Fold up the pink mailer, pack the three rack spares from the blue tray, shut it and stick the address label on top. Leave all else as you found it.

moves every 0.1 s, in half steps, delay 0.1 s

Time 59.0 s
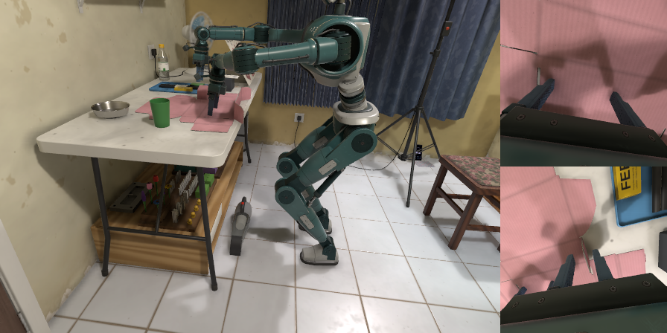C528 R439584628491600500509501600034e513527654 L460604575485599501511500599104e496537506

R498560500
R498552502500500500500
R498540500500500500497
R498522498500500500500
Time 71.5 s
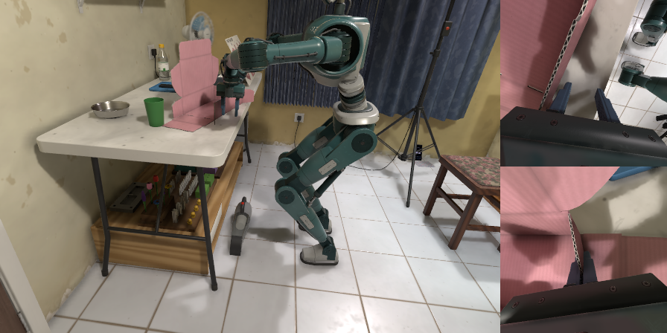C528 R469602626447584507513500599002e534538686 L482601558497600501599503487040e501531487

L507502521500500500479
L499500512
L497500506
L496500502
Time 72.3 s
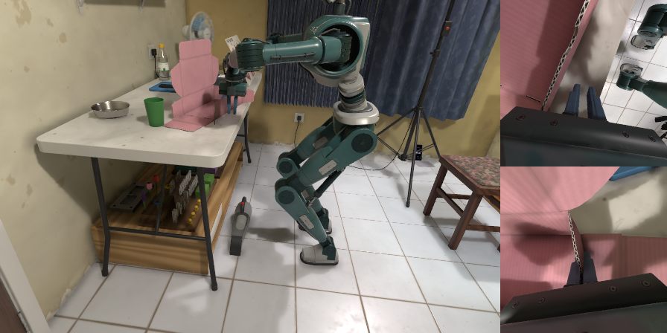C528 R469602626447584507513500599002e534538686 L483601562497600501599503487018e500531490

hold
hold
L500500500
L500488496
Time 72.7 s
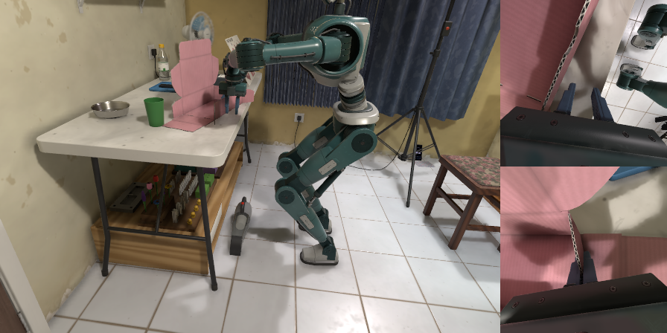C528 R469602626447584507513500599002e534538686 L483601562497600501599503487031e500531489

L497470492e501476494
L493450493
L489438491500500502500
L484432488502496502500
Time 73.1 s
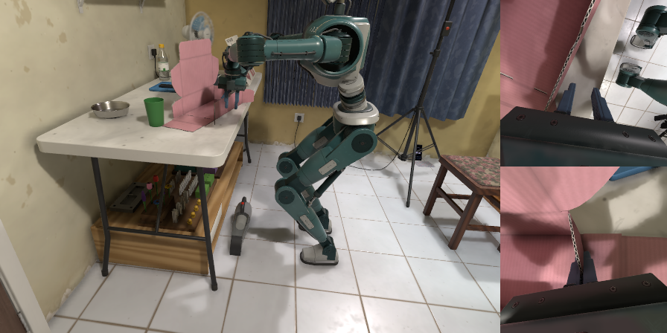C528 R469602626447584507513500599002e534538686 L482593561496600501599504487031e500527488

L480434484508488501500
L475454479515476494500
L473478473525464489470
L468494472530454484500
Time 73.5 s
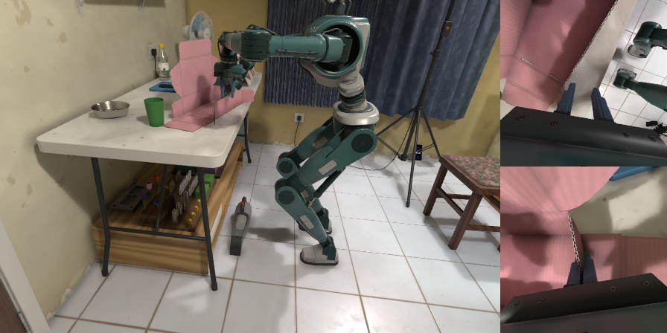C528 R469602626447584507513500599002e534538686 L477581556498599512600501504024e505524479

L466500470532448482500
L466502470534448482500e536516447
L466502470534450482500
L464500470532450482500
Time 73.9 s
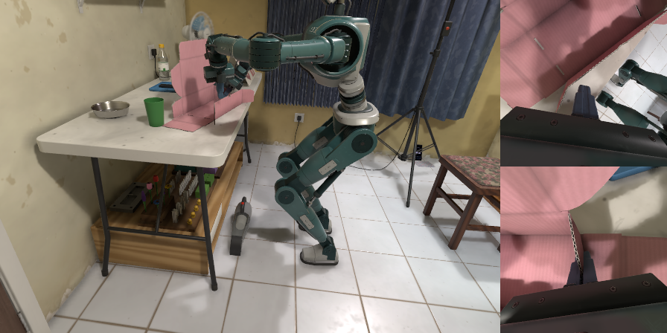C528 R469602626447584507513500599002e534538686 L470581549502593536591483539000e512528468

L464500470532450482500
L464500470534450484500
L462500468534448482500
L460500467534448482500
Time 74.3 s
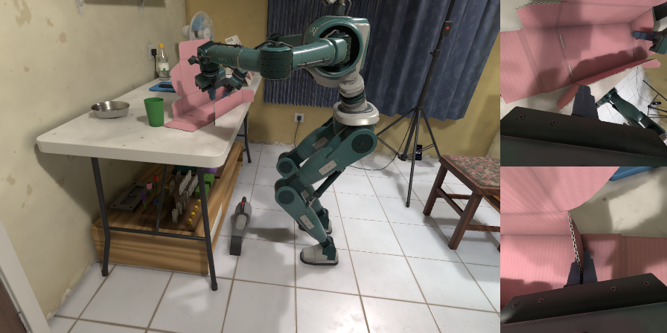C528 R469602626447584507513500599002e534538686 L463581544498584555571463560000e518531462

L460500467534450482500
L462500466532450482500
L460500467532450484500e530504478
L454506471530456484500e521510487
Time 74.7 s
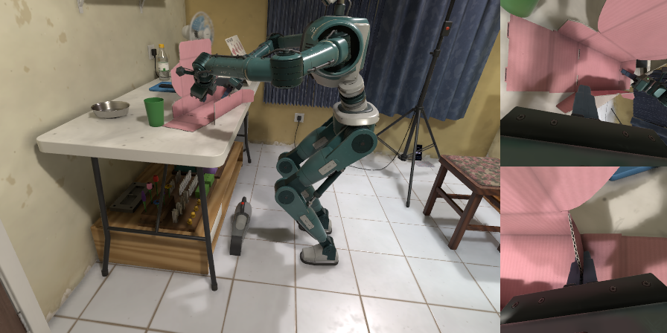C528 R469602626447584507513500599002e534538686 L455580537484569570539439569000e525535456

L447516478525462487500e506516499
L437534496515474492500e478524521
L431546510508488497500
L439544515
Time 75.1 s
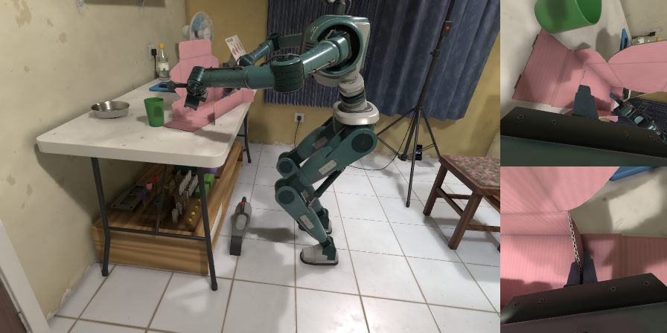C528 R469602626447584507513500599002e534538686 L441586534472559575517426565000e523540459

L455536514
L475518507500500500500
L492508503
hold
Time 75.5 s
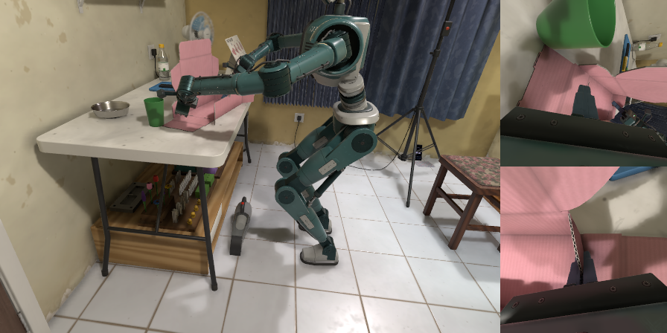C528 R469602626447584507513500599002e534538686 L435591536472559576517425564000e518544465

hold
L500508504490504501500
L505516507480512500500
L512524513470520500500
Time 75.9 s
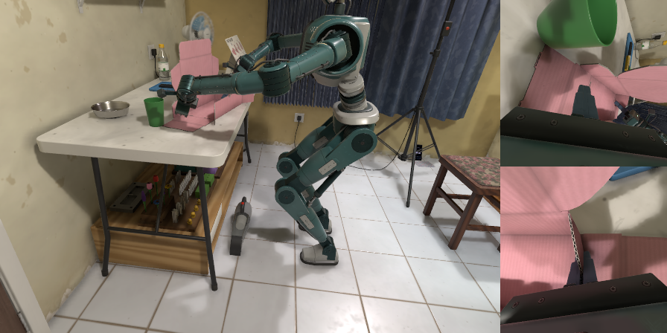C528 R469602626447584507513500599002e534538686 L436592536473562573519429567000e518543465

L514532516462526501500
L516536518456528501500
L516536516456528501500e466472536
L511534511464524502500
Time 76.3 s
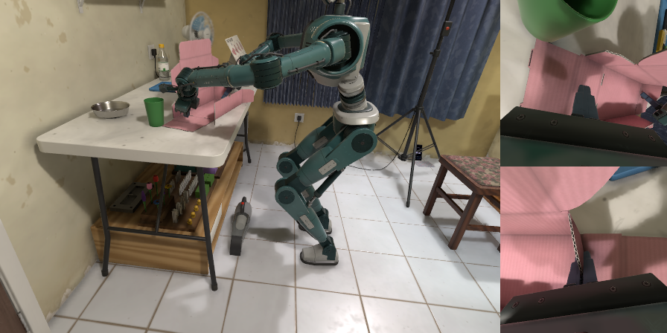C528 R469602626447584507513500599002e534538686 L439599539485581557533450580000e512540470

L507530507474516501500
L504524503486510500500
L502516502494504501500
L508514501498498498500
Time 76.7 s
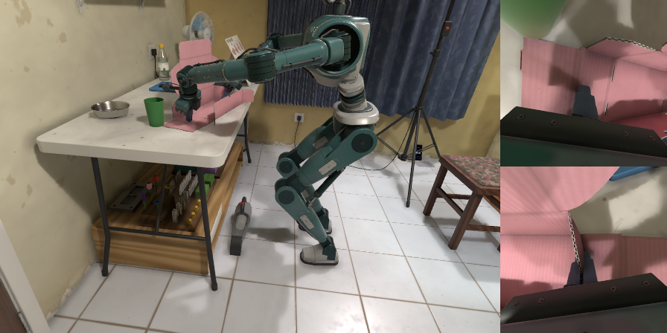C528 R469602626447584507513500599002e534538686 L441603541489589544543464583000e507537476

L518512498500494498500
L534512496500490498500
L546512494500486498500
L558514495500484496500
